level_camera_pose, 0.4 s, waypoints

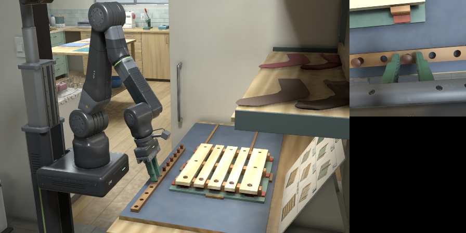R -79 637 1310, 24 97 -8, -30 0 -95, 27. Base. Camera 685, -1 30 95, 100 2 0
R480659577524597492470500405027 B500500500

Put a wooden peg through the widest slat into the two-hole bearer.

R480659578525597492470500405000
